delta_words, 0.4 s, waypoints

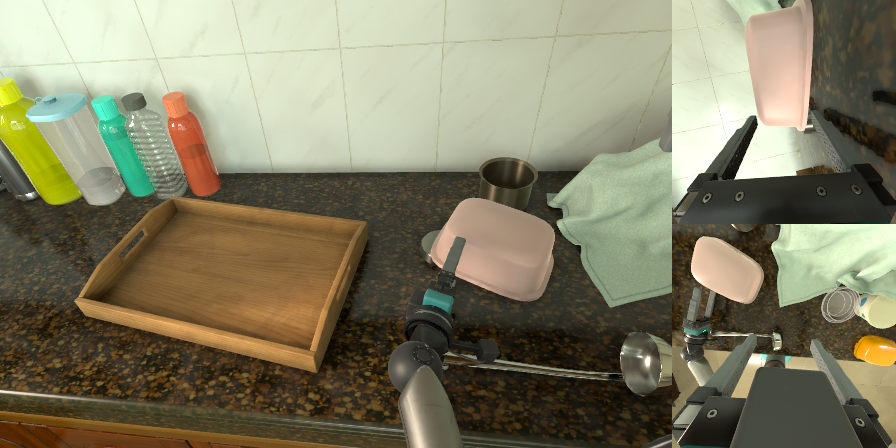R 399 294 430, 0 100 0, 99 0 -14, 80. L 142 553 502, 41 15 90, -12 99 -11, 80. Camera 609, -7 66 75, 99 10 0

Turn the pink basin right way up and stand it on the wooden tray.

R right 0 L right 8 up 1 away 15 tipnear 1
